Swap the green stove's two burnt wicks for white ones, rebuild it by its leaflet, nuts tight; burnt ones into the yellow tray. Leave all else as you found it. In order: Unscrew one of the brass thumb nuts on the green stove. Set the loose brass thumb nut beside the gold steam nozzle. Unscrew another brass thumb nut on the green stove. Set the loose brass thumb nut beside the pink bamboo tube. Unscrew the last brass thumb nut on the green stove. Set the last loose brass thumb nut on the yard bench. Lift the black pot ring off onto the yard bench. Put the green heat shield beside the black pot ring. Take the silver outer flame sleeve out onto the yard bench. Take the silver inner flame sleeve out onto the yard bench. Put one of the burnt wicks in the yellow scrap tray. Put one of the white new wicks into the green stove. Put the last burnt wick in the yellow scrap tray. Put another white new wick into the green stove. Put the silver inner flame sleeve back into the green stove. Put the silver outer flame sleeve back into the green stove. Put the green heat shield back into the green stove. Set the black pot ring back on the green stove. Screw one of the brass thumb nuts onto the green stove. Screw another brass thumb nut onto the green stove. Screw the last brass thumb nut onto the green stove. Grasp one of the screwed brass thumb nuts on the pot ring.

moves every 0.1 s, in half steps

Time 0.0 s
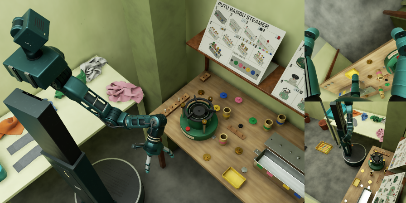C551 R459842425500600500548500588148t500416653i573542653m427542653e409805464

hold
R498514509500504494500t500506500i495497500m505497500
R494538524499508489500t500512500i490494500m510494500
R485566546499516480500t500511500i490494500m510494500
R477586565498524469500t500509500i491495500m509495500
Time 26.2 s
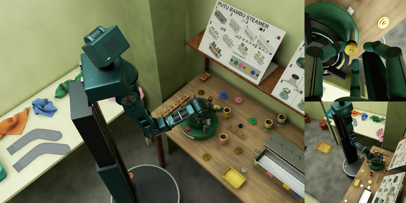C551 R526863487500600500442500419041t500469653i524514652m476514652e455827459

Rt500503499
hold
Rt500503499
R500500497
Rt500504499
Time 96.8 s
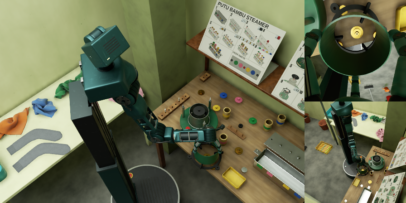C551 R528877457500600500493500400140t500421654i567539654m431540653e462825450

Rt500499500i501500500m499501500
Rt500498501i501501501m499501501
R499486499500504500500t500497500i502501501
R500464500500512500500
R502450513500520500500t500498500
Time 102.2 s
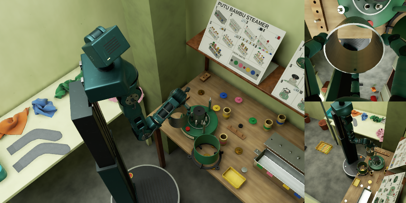C551 R487857504500600500523500403110t500434653i554531653m447531653e441828456

R426584538500466500500
R443592537501464501500
R461598535501466501500
R484592526501470501500
R501578517501476501500
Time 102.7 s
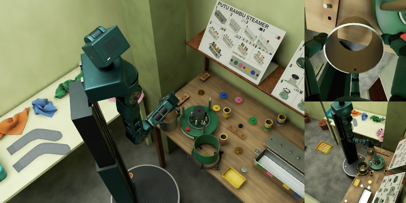C551 R474881513500600499552499414110t500434653i554531653m447531653e435829453

R506554508503484500500
R503530503501490499500i460476492m540475491
R500512500i460476492m540475491
Ri460476492m540475491
Ri460476492m540475491
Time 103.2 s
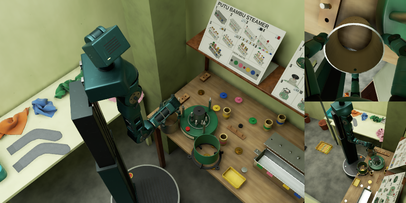C551 R475889514501600500559500419110t500434653i554531653m447531653e437829454

Ri460476492m540475491
Rt500523500i469481496m531481496
Rt500508500i489494500m511493500
R500498500t500499500i501500500m499500500
Rt500499500
R500498500500500500500t500499500i501501500m499501500
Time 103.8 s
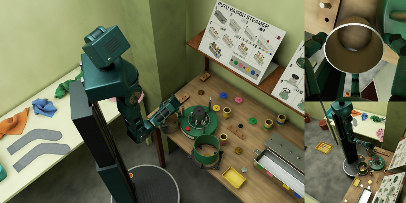C551 R475889514500600500559500419114t500432653i556532652m445532653e437829454

Rt500498500i501501500m499501500
R500496500t500495500i504503500m495503500
R500478500500506500500t500492500i509505500m490506500
R503454500500510500500t500494500m492505500
R520434499500514500500t500498500
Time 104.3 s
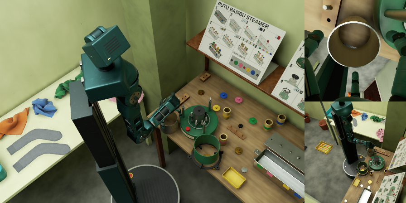C551 R475882513500600500555500416133t500424653i565537653m435537653e436829454

R541424499500514500500
R568424499
R586432500
R601442502499498501500
R605452503
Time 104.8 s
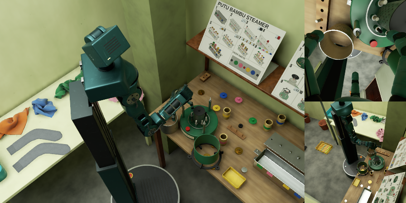C551 R496864513500600501551501414134t500424653i565538653m435538653e449827462

R611468503497496500500
R611488503
R601508502
R585526501501500499500
R552546501501502499500
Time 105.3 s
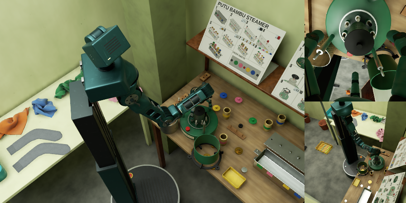C551 R519864514499600500552500415134t500424653i565538653m435538653e471820471

R523560499
R503556500
R499542501
R499522501
R500508500
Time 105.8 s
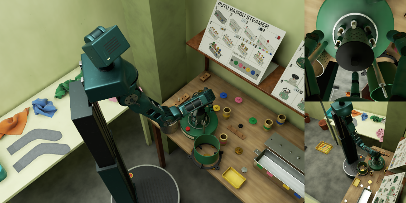C551 R522876514500600500552500414134t500424653i565538653m435538653e472819471

hold
hold
Rt500503500i498499500m502499500
Rt500509500i493496500m507496500
Rt500512500i490494500m510494500
Ri490494500m510494500
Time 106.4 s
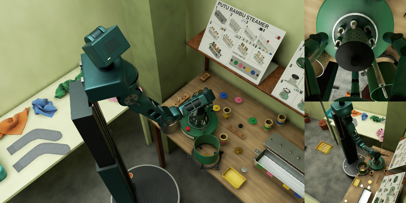C551 R522876514500600500552500414115t500435653i557533653m443533653e472820470

Rt500506500i490494500m510494500
Rt500504500i490494500m510494500
Rt500505500i490494500m510494500
Rt500506500i490494500m510494500
Rt500508500i490494500m510494500
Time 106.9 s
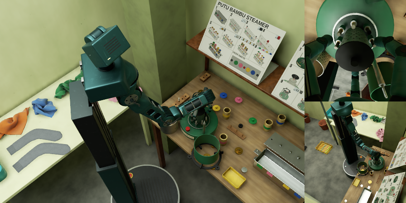C551 R522876514500600500552500414086t500443653i542524653m458524653e472820470

Rt500509500i490494500m510494500
Rt500508500i490494500m510494500
Rt500510500i496497500m505497500
Rt500512500i499500500m500500499
Rt500505499i498499499m502499499
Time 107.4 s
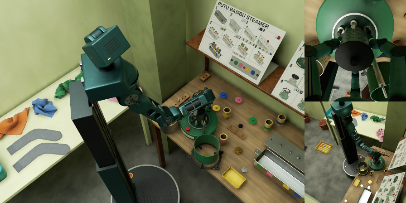C551 R522876514500600500552500414065t500457653i535520653m465520653e472820470

Rt500505498i487493496m513493496
Rt500516495i473485490m527484490
Rt500527491i463479481m537478481
Rt500527491
R500496500
R499482501500506500500
R500466500500510500500
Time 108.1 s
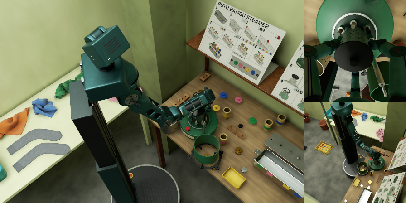C551 R522875514500600500550500414060t500459652i532519652m468519652e472820470

R500452500500514500500
R499440501500518500500
R499430507500524500500
R497430519500528500500
R494452554500530500500
